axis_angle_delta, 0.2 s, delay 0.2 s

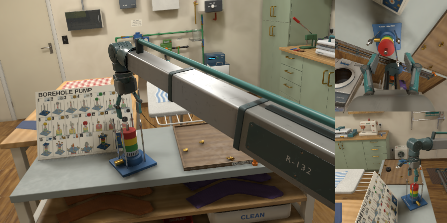R 821 440 212, 1 0 -100, 44 -90 0, 66. Camera -205 356 581, 94 -5 -35, -9 -99 -8

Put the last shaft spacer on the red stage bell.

position: 7.3 -8.0 0.3; rotation: 0.07 -0.47 -0.88 5.2
